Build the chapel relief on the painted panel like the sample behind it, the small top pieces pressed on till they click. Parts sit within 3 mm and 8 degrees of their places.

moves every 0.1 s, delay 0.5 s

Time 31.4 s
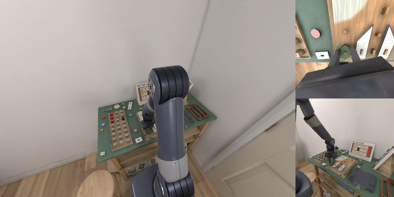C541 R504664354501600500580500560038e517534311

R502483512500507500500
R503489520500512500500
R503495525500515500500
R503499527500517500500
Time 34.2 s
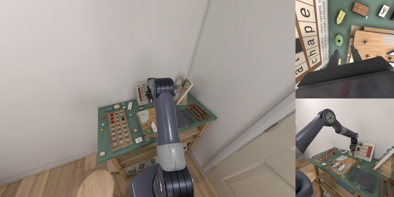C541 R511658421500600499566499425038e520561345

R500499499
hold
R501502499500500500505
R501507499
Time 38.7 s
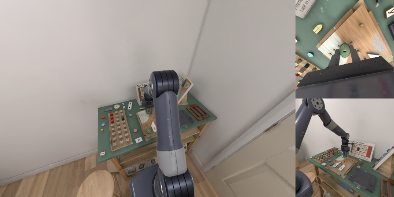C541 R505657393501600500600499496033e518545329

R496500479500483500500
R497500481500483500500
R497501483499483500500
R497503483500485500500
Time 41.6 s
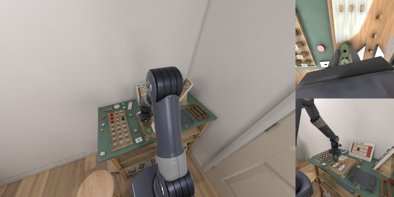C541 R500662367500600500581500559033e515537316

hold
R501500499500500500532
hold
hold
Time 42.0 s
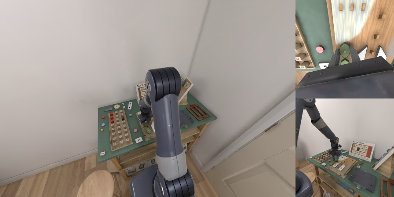C541 R499664367500600500581500559033e515538318

hold
hold
hold
R500494500
R500486500
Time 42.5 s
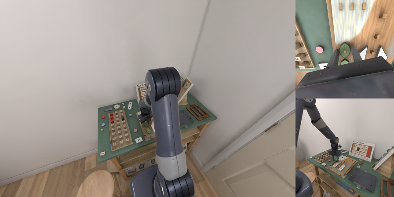C541 R500664366500600500581500559044e515538318

R493482505
R480483515501502501500
R469489524502504501500
R463495529503504501500
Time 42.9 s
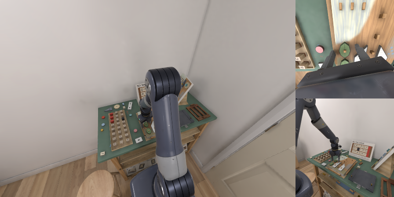C541 R500664367500600500581500559065e515538318

R460499532503505502500
R459499533503505502500
R459499532504505502500
R460499531504504502500
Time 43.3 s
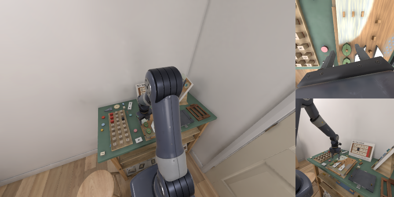C541 R495658370500600501581500558065e514536315

R460500531503504502500
R460500532503505502500
R459499532504505502500
R459499532504505502500
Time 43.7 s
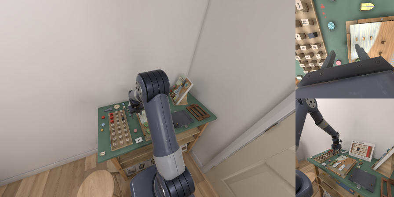C541 R478657384498600505585499552065e506543322

R460499532503504502500
R460499532503504503500
R460502531504505503500
R464506528504505502500
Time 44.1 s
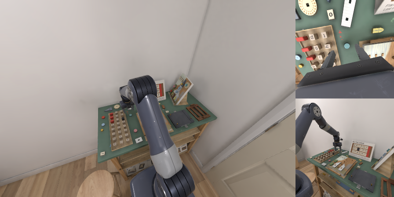C541 R460657398497599510589499546065e497552330

R471513523503504502500
R482520515
R491518508
R497509503
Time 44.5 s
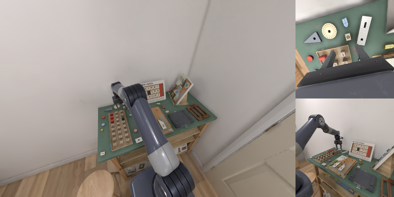C541 R441657412495599514592499540065e487567337

hold
hold
hold
hold
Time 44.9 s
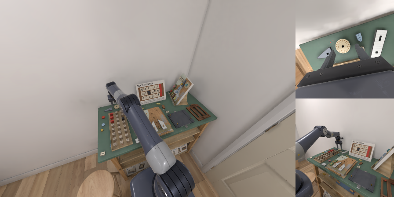C541 R429663422494598518594500534065e480587343

hold
hold
hold
R500505499
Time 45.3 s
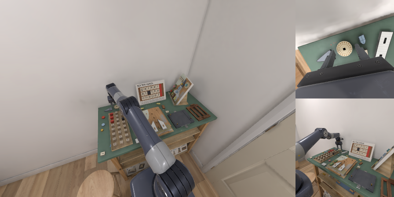C541 R428665423493598518594500534065e479590344

R499510498
R499512498
R500509498
R501505499
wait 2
R501499499500500500460
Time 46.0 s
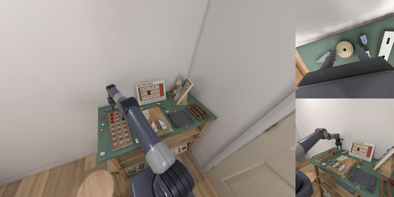C541 R427669422493598518594500534065e479591344

R501499499500500500460
R501499500500500500460
R501499500500500500490
R502497499500500500490
R501490499500500501490
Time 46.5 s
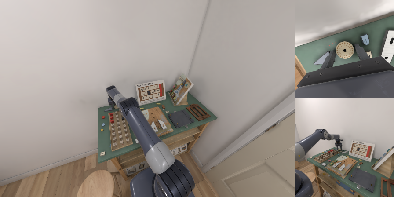C541 R427671422493598518594500534065e479592344

R503481499
R511472498
R521469496
R534475494
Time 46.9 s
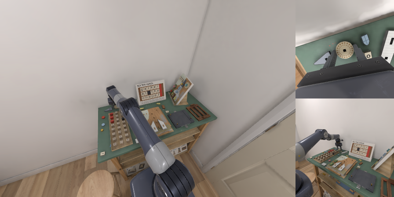C541 R427671422494598518594500534055e478592344

R545486492
R550494491
R550498490
R549499491
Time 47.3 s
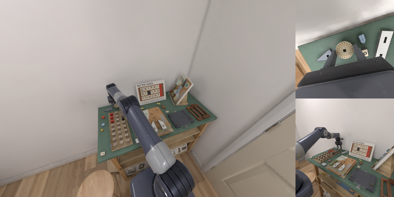C541 R429664422493598518594500534055e480586343

R549499491
R550499491
R550499491500501499500
R549499491
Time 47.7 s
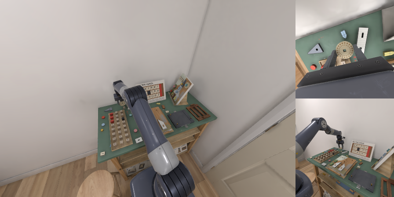C541 R446657419492598519594501534055e490568340

R549499491
R550499490
R549499490
R549499491
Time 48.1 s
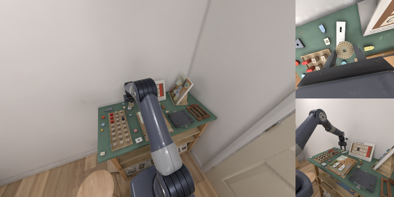C541 R468657415493598519594501534055e501557337

R549499491
R547500491
R546501491
R539505493
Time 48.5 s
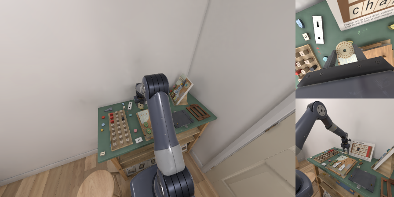C541 R489657412493598519594500534055e512550334

R530507495
R517506496
hold
hold
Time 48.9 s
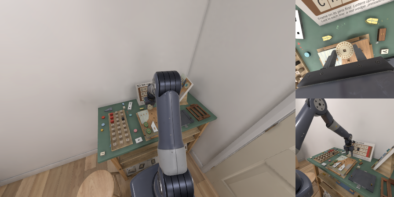C541 R510657408493598519594500534055e522546331

hold
hold
hold
hold
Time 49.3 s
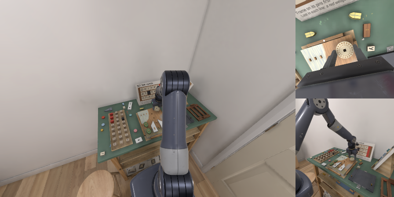C541 R523659406493598519594500533055e528546331

hold
hold
R499501500500505500500
R499503501500509500500
R500505501500507500500
R501505500
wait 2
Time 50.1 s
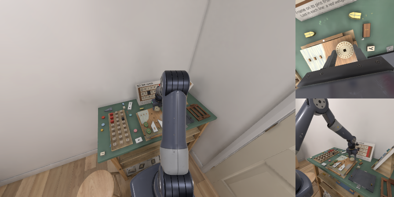C541 R523659406494598519594500533055e528546331

hold
hold
R500503500
R500506500
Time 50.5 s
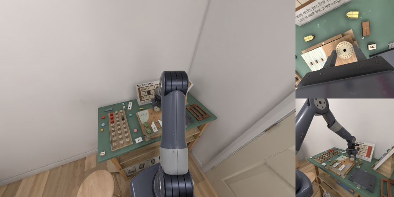C541 R523660406495598519597500525055e527547332

R500507500
R500505500
hold
hold
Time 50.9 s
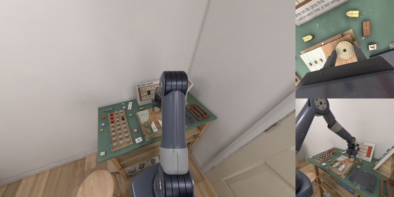C541 R523662406495598519597500525055e527547332

R500502499500500500516
hold
hold
hold
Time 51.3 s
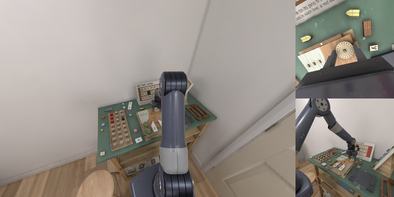C541 R523664406495598519597500525055e527548333

hold
hold
R500494499
R500485499
R496481501500503500500
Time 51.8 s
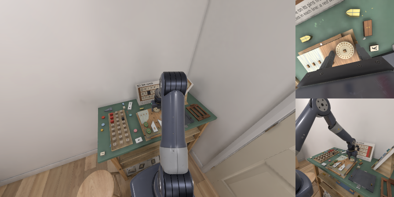C541 R523664406495598519597500525071e527548333

R489484503499508501500
R483490505498513503500
R481495506497516503500
R480498506497518503500
R478500506498518503500
